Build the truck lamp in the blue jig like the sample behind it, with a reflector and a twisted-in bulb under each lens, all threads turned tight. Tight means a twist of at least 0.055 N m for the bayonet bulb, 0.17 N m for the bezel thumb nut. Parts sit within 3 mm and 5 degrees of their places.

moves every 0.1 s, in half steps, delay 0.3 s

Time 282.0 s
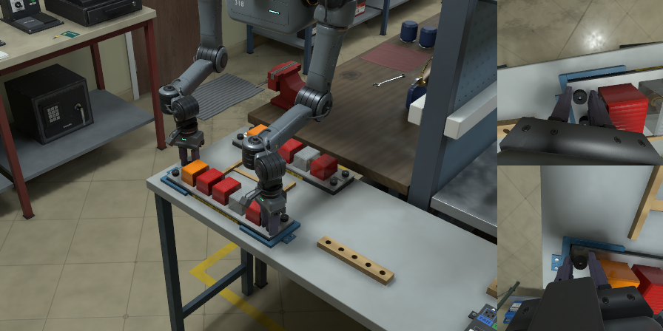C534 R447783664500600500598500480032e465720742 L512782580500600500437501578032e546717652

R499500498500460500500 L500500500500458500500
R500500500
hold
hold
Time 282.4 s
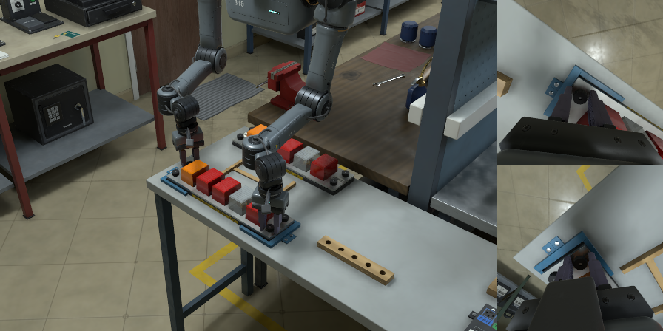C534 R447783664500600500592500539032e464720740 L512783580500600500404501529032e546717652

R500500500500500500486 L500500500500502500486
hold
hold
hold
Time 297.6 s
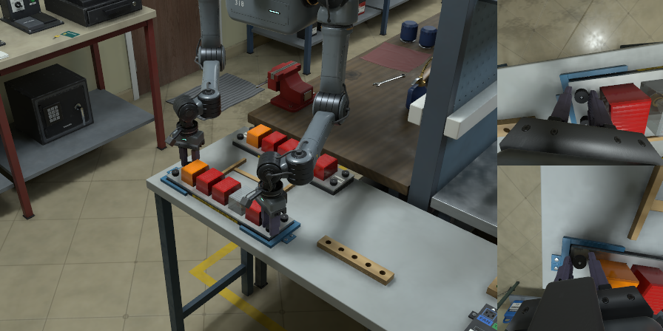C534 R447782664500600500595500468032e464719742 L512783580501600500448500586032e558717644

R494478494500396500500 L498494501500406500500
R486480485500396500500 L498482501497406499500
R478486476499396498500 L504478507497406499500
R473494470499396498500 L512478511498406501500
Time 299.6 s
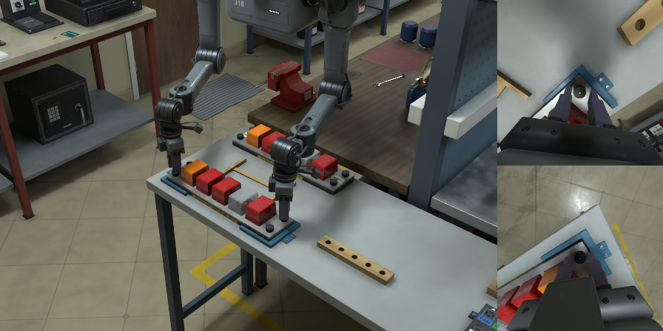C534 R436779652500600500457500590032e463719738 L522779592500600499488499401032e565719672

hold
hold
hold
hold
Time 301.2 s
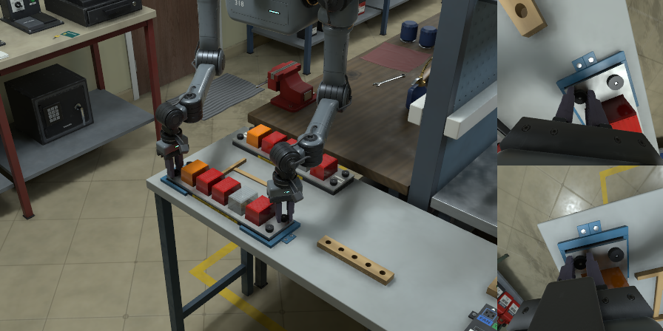C534 R436783653500600500586500551025e463719733 L522782592500600499400500503025e563720667

R499500498500556500500 L503500501502556499493
R499500498500554500500 L502500499501554497500
R500500500500556500500 L502500499501554497500
R499500498501556502500 L502500499502556499500
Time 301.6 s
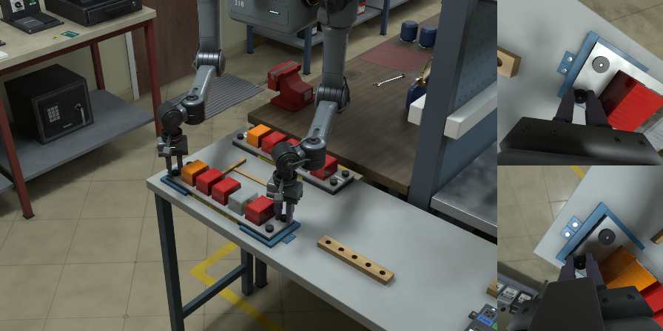C534 R436783652500600500600500503024e464719730 L522782592500600500414500552023e561720664

R499500498501556502500 L502500499500556500500e501500490
R499500498500544500500e500498493 L502500499499544498504
R498500501
R499500503500504500500
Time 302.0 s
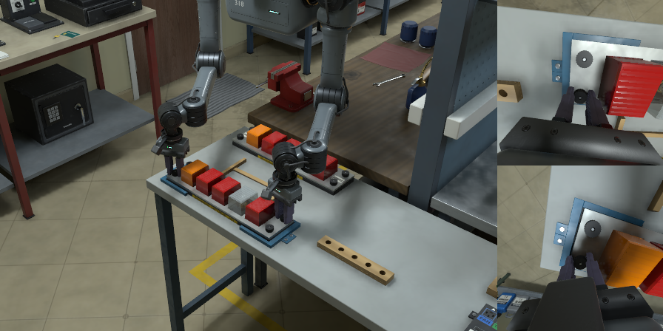C534 R436783652500600500592500462024e464719726 L522782592500600500442500582024e561720661

L502500499500502500500
hold
hold
hold
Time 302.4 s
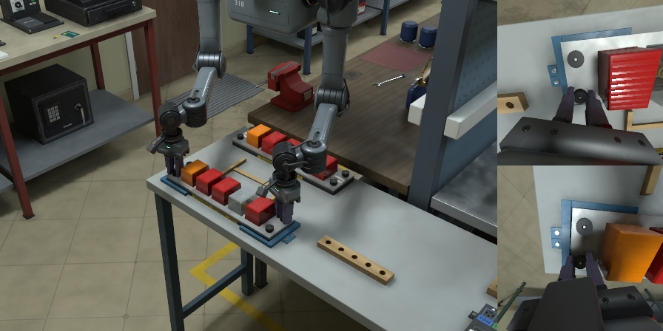C534 R436783652500600500588500453023e465719727 L522782592501600500450501587024e561720660

R498500501500498500510 L502500499499498498510
R498500501500498500509 L502500499499498498508
hold
hold
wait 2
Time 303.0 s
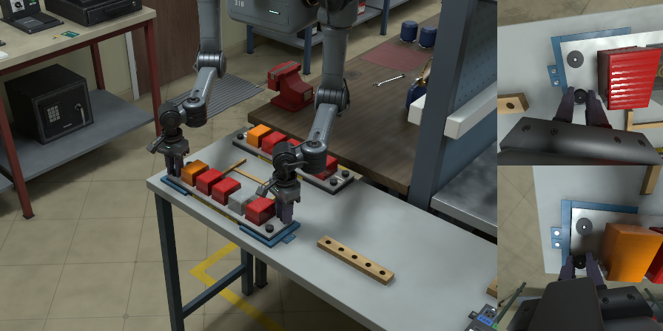C534 R436783652500600500588500453023e465719727 L522782592501600500451501587024e561720660

R503496501500488500500 L500500500500476500500
R500490500500466500500 L498500501500434500500
R498480501500440500500 L498498501500404500500
R500466500500416500500 L498490501498396501500
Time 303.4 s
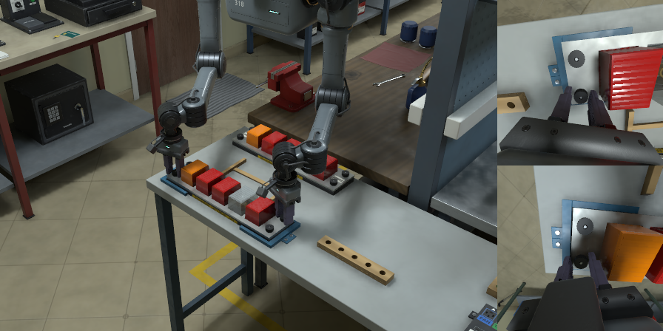C534 R436783652500600500589500454032e464719727 L523782592501600499448501585032e561720661

R491454508500404500500 L498478501498396501500
R475446524500400500500 L500466500498396501500
R464444533500404500528 L509454492498394501500e485498531
R467450533500412500500 L524444478498396501500
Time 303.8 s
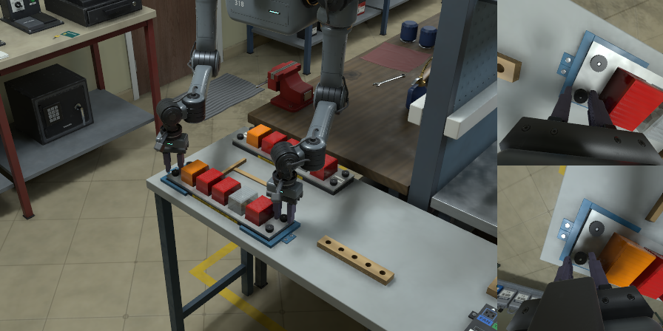C534 R436777652500600500600500504032e456719734 L522781592501600500405501531032e559720667

R476460525500428500500 L534444468499400498528
R482474516502448499500 L535448465499406498500
R488484508502468499500 L527458473498420501500
R495494503500486500500 L519472481498444501500
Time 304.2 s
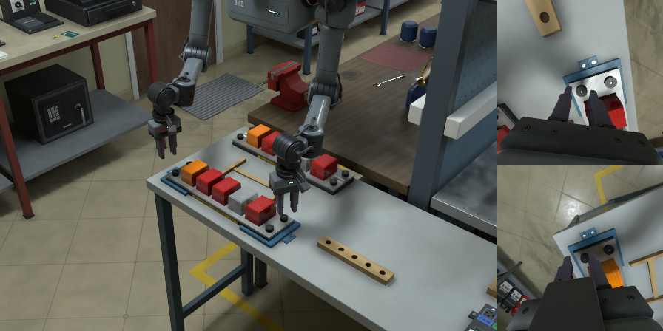C534 R429765659500600500573500568032e451719743 L526770589500600500412500453032e555719671

L511486491500468500500
hold
R500500500
L500500500
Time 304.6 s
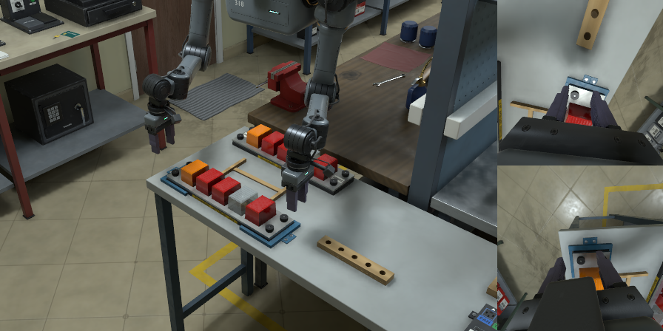C534 R427762661500600500558500582060e451719744 L531762584500600499448499415056e554719669

hold
hold
hold
hold
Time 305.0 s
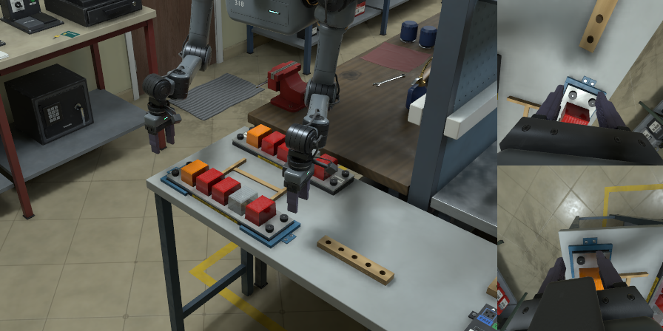C534 R427762661500600500558500581060e451718744 L531762583500600499450499413060e554719669

hold
hold
hold
hold
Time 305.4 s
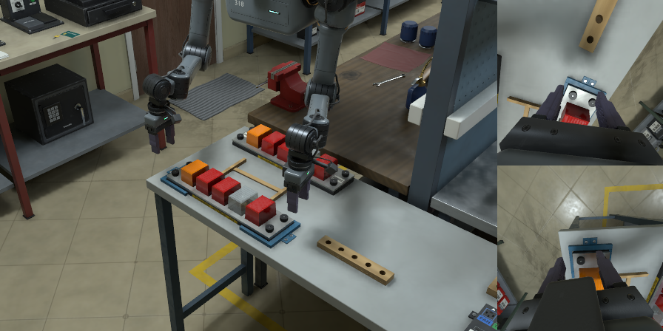C534 R427762661500600500558500581060e451718744 L531762583500600499450499414060e554719669

hold
hold
hold
hold
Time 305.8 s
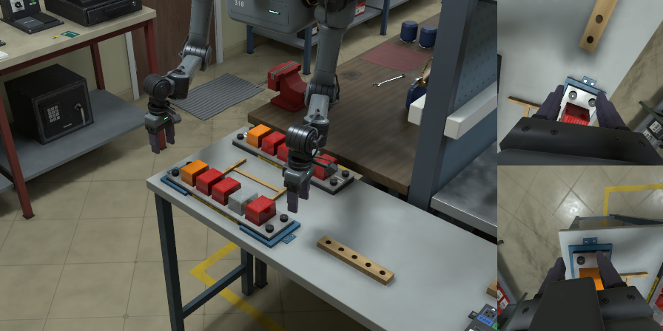C534 R427762661500600500558500581060e451718744 L531762583500600499450499414060e554719669

done
